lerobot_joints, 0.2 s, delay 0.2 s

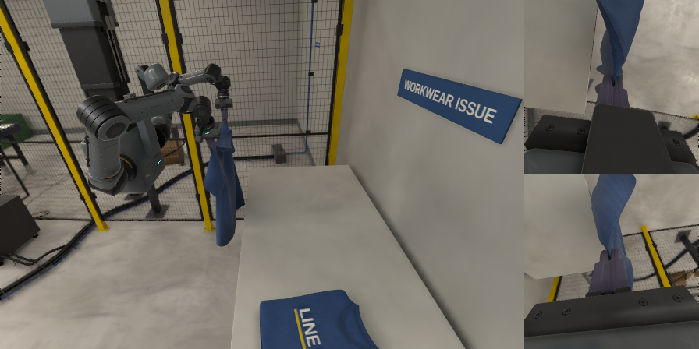R joints 152 29 -116 112 -46 52 100, 393 -36 1281, 0 34 -94, -100 -1 -1, 3. L joints 170 52 -145 105 -84 58 39, 392 336 1282, 0 -34 -94, -100 -1 0, 3. Torso joints 422. Base. Camera 644 -1037 1713, -4 87 -49, 100 2 -5
{"right_j1.pos": 151.5, "right_j2.pos": 28.8, "right_j3.pos": -116.3, "right_j4.pos": 111.6, "right_j5.pos": -46.4, "right_j6.pos": 51.7, "right_j7.pos": 99.8, "right_grip.pos": 3, "left_j1.pos": 169.8, "left_j2.pos": 52.3, "left_j3.pos": -145.4, "left_j4.pos": 105.0, "left_j5.pos": -83.6, "left_j6.pos": 57.9, "left_j7.pos": 39.5, "left_grip.pos": 3, "t1.pos": 421.9, "forward.pos": 0.0, "left.pos": 0.0, "turn_left.pos": 0.0}

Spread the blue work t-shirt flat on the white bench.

{"right_j1.pos": 151.6, "right_j2.pos": 28.8, "right_j3.pos": -116.3, "right_j4.pos": 111.6, "right_j5.pos": -46.4, "right_j6.pos": 51.7, "right_j7.pos": 99.8, "right_grip.pos": 0, "left_j1.pos": 169.8, "left_j2.pos": 52.3, "left_j3.pos": -145.4, "left_j4.pos": 105.0, "left_j5.pos": -83.5, "left_j6.pos": 57.9, "left_j7.pos": 39.5, "left_grip.pos": 0, "t1.pos": 422.0, "forward.pos": 0.0, "left.pos": 0.0, "turn_left.pos": 0.0}
